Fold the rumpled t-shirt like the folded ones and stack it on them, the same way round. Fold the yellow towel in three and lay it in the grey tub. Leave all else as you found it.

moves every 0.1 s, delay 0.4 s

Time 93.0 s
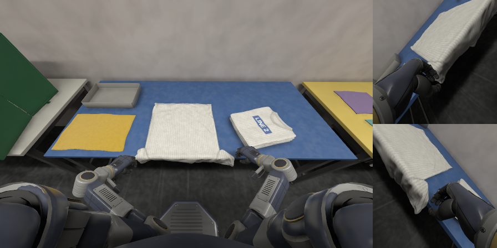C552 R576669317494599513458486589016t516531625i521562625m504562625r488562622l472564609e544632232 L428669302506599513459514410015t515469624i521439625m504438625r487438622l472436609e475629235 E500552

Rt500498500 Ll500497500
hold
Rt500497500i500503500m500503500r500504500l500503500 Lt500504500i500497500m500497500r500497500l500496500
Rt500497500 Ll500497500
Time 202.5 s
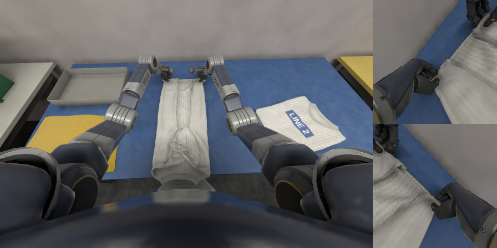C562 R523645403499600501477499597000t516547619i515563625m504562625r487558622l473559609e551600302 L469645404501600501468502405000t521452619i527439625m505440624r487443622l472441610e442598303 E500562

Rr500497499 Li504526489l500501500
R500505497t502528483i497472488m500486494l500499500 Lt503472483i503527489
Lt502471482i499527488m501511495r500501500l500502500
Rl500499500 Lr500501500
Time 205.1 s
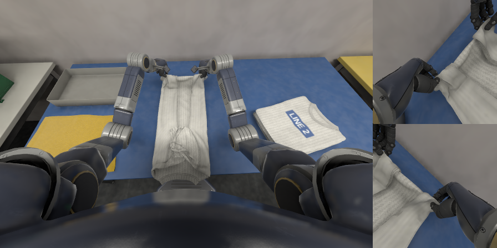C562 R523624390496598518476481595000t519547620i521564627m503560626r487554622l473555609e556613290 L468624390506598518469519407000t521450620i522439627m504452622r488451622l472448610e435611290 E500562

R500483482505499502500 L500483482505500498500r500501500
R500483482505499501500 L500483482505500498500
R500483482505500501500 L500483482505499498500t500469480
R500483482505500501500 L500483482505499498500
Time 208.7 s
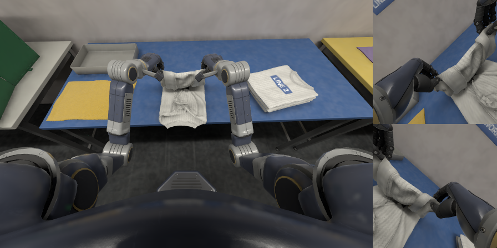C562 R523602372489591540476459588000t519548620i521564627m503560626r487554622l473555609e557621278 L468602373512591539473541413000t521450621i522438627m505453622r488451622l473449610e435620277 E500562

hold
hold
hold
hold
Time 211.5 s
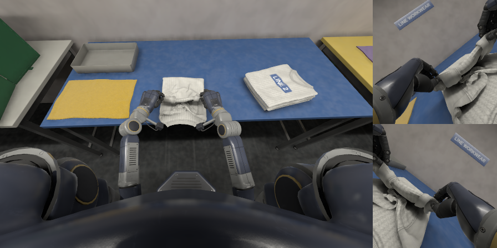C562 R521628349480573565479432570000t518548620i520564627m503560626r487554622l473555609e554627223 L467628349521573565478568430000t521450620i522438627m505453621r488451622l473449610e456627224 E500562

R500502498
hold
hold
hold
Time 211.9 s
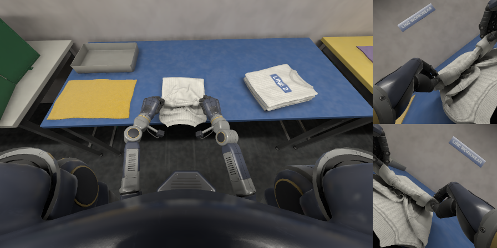C562 R521634346479570568480428567000t518548620i520564627m503560626r487554622l473555609e557626219 L467634347522570568479571433000t521450620i522438627m505453621r488451622l473449610e457626219 E500562

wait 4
R500500495 L500499495501500500500
R500500490 L499500491
R500500489 L499500489
R500501489 L500500489
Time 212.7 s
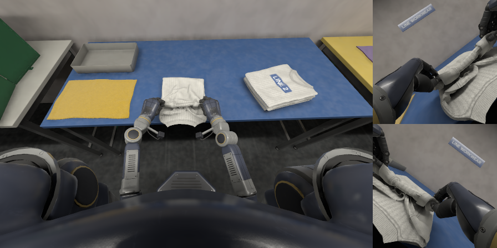C562 R521634346479570568480428567000t518548620i520564627m503560626r487554622l473555609e557626219 L467634346522570568479571433000t521450620i522438627m505453621r488451622l473449610e457626219 E500562

R500501489 L500501489
R500500490 L500501490501501500500
R500500494 L500500493
L500499497500500500500
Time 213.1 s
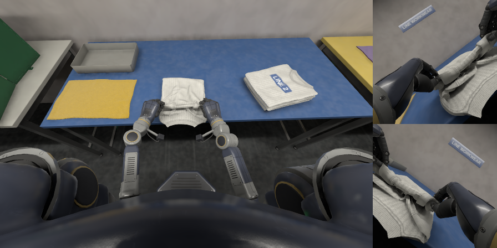C562 R522635342479570568480428567000t518548620i520564627m503560626r487554622l473555609e558625215 L467635343522570569479572434000t521450620i522438627m505453621r488451622l473449610e459624215 E500562

hold
hold
hold
hold
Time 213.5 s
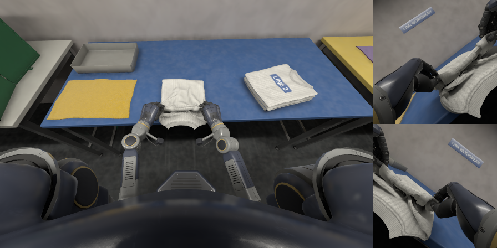C562 R522635339479570569480428567000t518548620i520564627m503560626r487554622l473555609e559624213 L467635340522569569478572434000t521450620i522438627m505453621r488451622l473449610e460623213 E500562

hold
Rt502526485i500470488m502486494 Lt500473482i497529487m500503498r500499500
R499499499t499511495i501480493m502492496r500502500l499503500 Lt497489494i498519493m499497501r499495500l499496500
R499498498t497493503i501491497m501497498r500505500l499506500 Lt495509502i499507497m499490503r500492500l497490501
Rt496485504i500497498m500501499r500508499l499508500 Lt494515504i499503498m499489504r500491500l500491500
Rt495483503m500502499r501507499l500507500 L500499498t493520504i499499498m500485503r500491500l500494499
R500499499t497486502i500502499m500504500l500505500 Lt495516502i499498499m500492501r500495500l501496499
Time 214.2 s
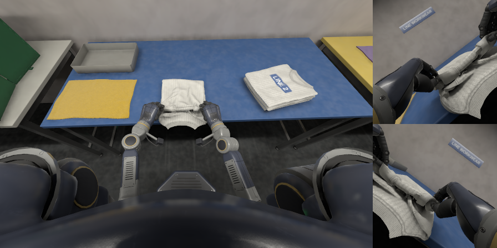C562 R521635339479570568480428567000t519548620i521564627m504560626r487554622l473555609e558624213 L467635340522569569478572434000t521450621i522438627m505453622r488450622l473448610e460623213 E500562

Ri500504500m500504500r500504500l500505500 Lt499509500i500494500m500493500r500493500l500493500
R500499499t500497500i500505500m500504500r500504500l500505500 L500499499t500502500m500498500
R500498498501500499500t501499500i500505501m500504501r500505500l500505500 Lt501502500i500494501m500496500r500494500l501493500
Rt501499499i500504500m500504500l500504500 L500499498t501503500i500495500m500496500r500495500
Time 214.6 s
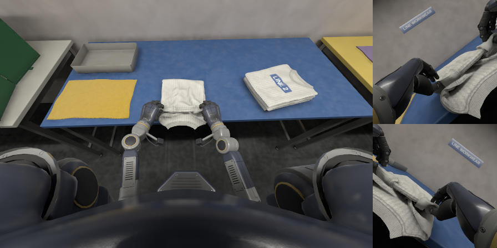C562 R521635339479570569480428567016t515530624i521561625m504562625r488562621l472564609e558623213 L467635340522569569478572434015t514469625i521440625m504438625r487440621l472439609e460623213 E500562

R500499495t500498500i500503500r500503500 L500498494l500496500
R500498491t500497500i500503500m500503500r500503500l500502500 L500498490t500503500i500497500m500497500r500497500l500497500
R501498489 L500498489t500502500
R501499489t500498500i500502500m500502500r500502500l500502500 L499498489t500503500i500498500m500498500r500498500l500498500
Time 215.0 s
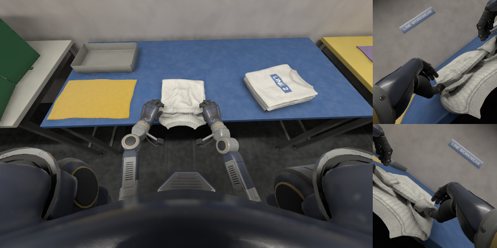C562 R522634339479569569479428566025t515527624i521567625m504567626r488568621l472570609e558623212 L467635339522569569478572434025t515473624i521433625m504433625r488433621l473431609e460623212 E500562

R501498489l500502500 L499499489t500502500e508494492
R501498489t500498500i500502500m500502500r500502500l500503500 L499499490t500502500i500498500m500498500r500498500l500498500
R501499490l500502500 L499498490
R501498490t500496500i500504500m500504500r500504500l500504500 L499497489499500500500t500504500i500496500m500496500r500496500l500496500
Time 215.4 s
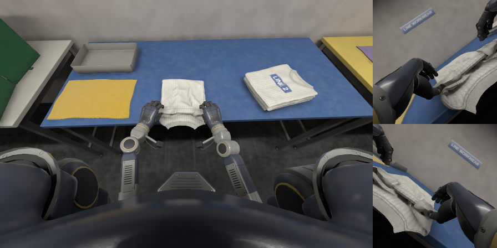C562 R522634335479569569479428566031t515524624i521570625m504570625r488570621l472572609e560621208 L467634335522569569478572434031t515476624i521430625m504430625r488430621l473428609e461621209 E500562

R502492490499500500500t500496500 L498492489i500496500
R503486490498500500500t500496500i500503500m500503500r500503500l500503500 L497487490498500500500t500504500m500496500r500496500l500496500
R503484491498500500500t500495500i500504500m500504500r500504500l500504500 L497484490498500501500t500505500i500496500m500496500r500496500l500496500
R503484491498500499500 L497484490498500501500
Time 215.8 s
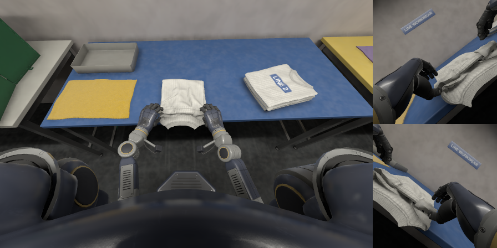C562 R522633330479569569479428566035t515522624i521572625m504572625r488573621l472575609e561619204 L467633331522570568478572434035t515478624i521428625m504428625r488427622l472425609e464618205 E500562

R504484491498500499500t501494500i500506500m500506500r500506500l500506500 L497484490498500500500t500506500i500494500m500495500r500495500l500495500
R504484491498500500500t501497500i500503500m500503500r500503500l500503500 L497484490498500500500t500503500i500497500m500497500l500497500e500496494
R503484491498500500500t500494500i500506500m500506500r500506500l500504500 L497484490497500501500t501506500i500494500m500494500r500494500l500494500e499497495
R503485492498500499500l500504500 L497485491
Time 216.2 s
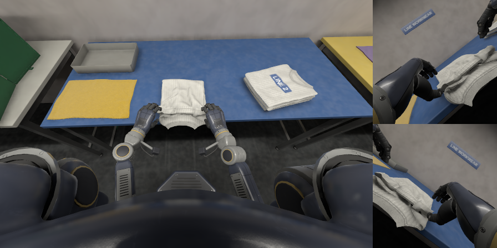C562 R524627326480571567479430568045t514517624i521577625m504577625r488578621l472580609e557616200 L465627326521572567478570432046t515484624i521423625m504423625r487422622l472420609e466616202 E500562

R502490495 L498490494
R500497498499500500500
R500500500
hold
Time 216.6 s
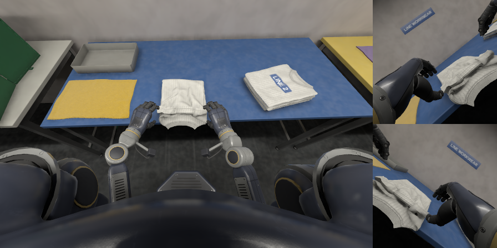C562 R525620323481574565478432570057t515511624i521583625m504583625r488584621l472585609e554614197 L464620322521574564477567430057t515489624i521417625m504417625r487416622l472414609e466614200 E500562

hold
hold
R499500500
L500501500
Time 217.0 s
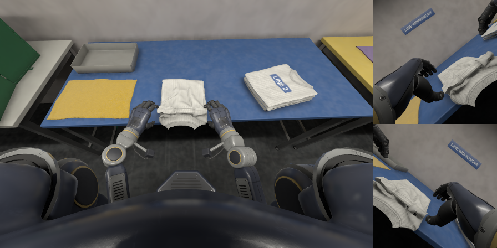C562 R526619322481574564478433571059t515510624i521584625m504584625r488585621l472587609e553614197 L464619321521574564477567430060t515491624i521416625m504416625r487416622l472413609e467614199 E500562

hold
R500500500
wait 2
R497500505494500499500t500498500i500502500m500502500r500502500l500501500 L503500506493500502500t500502500i500498500m500498500r500498500l500499500
R495501510488500497500t500497500i500503500m500503500r500503500l500503500e471517527 L505501512487500504500t500503500i500497500m500497500r500497500l500497500
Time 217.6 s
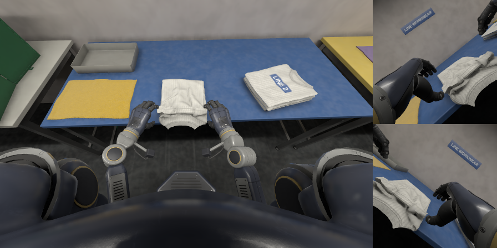C562 R525619322481574564478433571059t515510624i521584625m504584625r488585621l472587609e553614197 L464619322521574564477567430060t515491624i521416625m504416625r487416622l472413609e466614199 E500562

R496502513486501496500i500503500e479521537 L503502515486499504500r500497500
R496502512485501496500t500497500i500503500m500503500r500503500l500502499e496522544 L503502515485498504500t500503500i500497500m500497500r500497500l500497499
R497502511485501496500 L504502514485498504500
R497502511485501496500t500497500i500503500m501503500r500503500l500504499 L504502513486498505500t500503500i500497500m500497500r500497500l500498499
R496502511485501496500 L505502513486499505500
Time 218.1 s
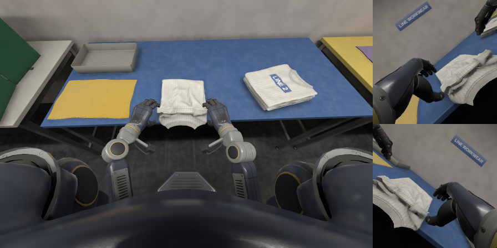C562 R524620325483582555476443578064t515508624i521586625m504586625r488587621l472590609e544620207 L465620325518582554475557422064t515493624i521414625m504414625r487413622l472411609e464621210 E500562

R496503511485500496500t500497500i500503500m500503500r500503500l499505498 L505502514485499504500t500503500i500497500m500497500r500497500l501498500
R496503511485500496500 L504502514485498504500
R496502511486501496500t500497500i500503500m500503500r500503500l499504499 L505502514486498504500t500503500i500497500m500497500r500497500l500498499
R496502511486501496500 L505502513486499504500
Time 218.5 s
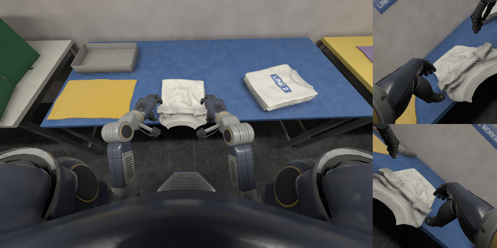C562 R522622330491594532475466591070t515504624i521590625m504589625r488590621l473590609e552629231 L467622331510594532474533410070t515496624i521411625m504411625r487410622l472409608e452629230 E500562

R496502511485501496500t500497500i500503500m500503500r500503500l499505498 L505502513485499504500t500503500i500497500m500497500r500497500l499496498
R496502511485501497500 L505502513485499504500
R496503510487501497500r500501500 L504503513487499504500i500499500
R497507505492500498500 L503507507493500502500
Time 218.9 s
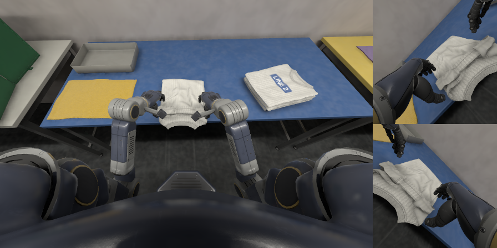C562 R521623334496599513474486596075t515502624i521592625m504592625r488593621l473592608e563628258 L469623336504599513475513404076t515498624i521408625m504408625r487407622l473409608e441628254 E500562

R500512500 L501512500498500501500
R500514497 L500514497500500500500
R500514498 L500514498
R500514499 L500515499
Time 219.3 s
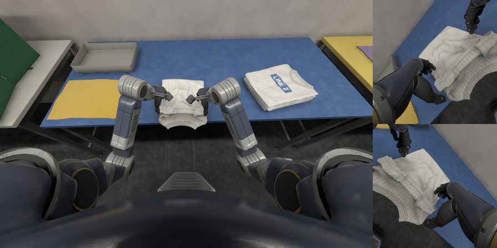C562 R520625338502600492476508597080t515499624i521594625m504594625r487595621l472595607e565622273 L470625341498600492476491403080t515501624i521406625m504406625r487405622l473408608e437623269 E500562

R500515499 L500515499
R501515499 L500515499
R501513499 L500514498
R500507499 L500508498
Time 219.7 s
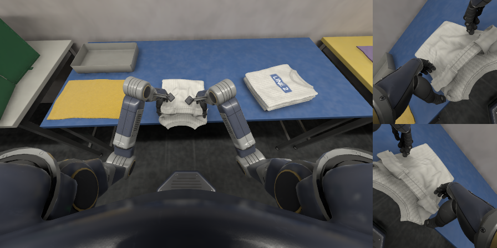C562 R520631338502600491475509597080t515499624i521594625m504594625r487595621l472595607e564625268 L470632341498600491476491403080t515501624i521406625m504406625r487405622l473408608e438625265 E500562

hold
hold
hold
hold
